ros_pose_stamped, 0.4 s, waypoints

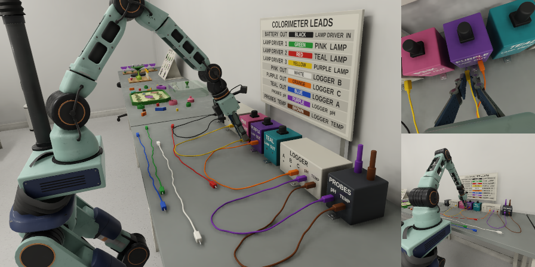R 623 84 845, 42 -1 -91, -3 -100 0, 13. Base. Camera 161 -967 1266, 25 91 -33, 95 -29 -7
pose: {position: {x: 0.6234, y: 0.0837, z: 0.8447}, orientation: {x: 0.976, y: -0.014, z: 0.216, w: 0.002}}
gripper: {position: 0.0127}
base: {forward: 0.0000, left: 0.0000, turn_left: 0.000}

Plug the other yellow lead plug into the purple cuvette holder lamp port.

pose: {position: {x: 0.6388, y: 0.0813, z: 0.8451}, orientation: {x: 0.976, y: -0.015, z: 0.216, w: 0.002}}
gripper: {position: 0.0000}
base: {forward: 0.0001, left: 0.0000, turn_left: 0.000}
